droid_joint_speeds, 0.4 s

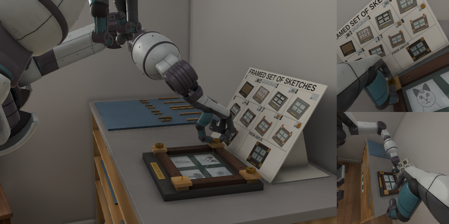R joints 139 98 -44 120 132 -103 -4, 342 -444 384, 0 0 -100, 71 71 0, 16, tips 24 32 133, 26 84 135, 8 55 93. L joints 147 17 -111 105 66 -69 92, 752 -117 42, 2 2 -100, -100 6 -2, 8, tips 24 -38 132, 26 -77 135, 9 -56 79. Torso joints 281. Base. Camera 167 -1109 427, 38 89 -24, 92 -39 0

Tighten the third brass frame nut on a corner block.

[0.00, 0.00, 0.00, 0.00, 0.00, 0.00, 0.00, 0.86, 0.000, 0.000, 0.000, 0.000, 0.000, 0.000, 0.000, 0.000, 0.000, -0.10, 0.27, 0.05, -0.08, 0.40, 0.89, -1.75, 1.00, 0.000, 0.000, 0.000, 0.000, 0.000, 0.000, 0.000, 0.000, 0.000, 0.001, 0.000, 0.000, 0.000]
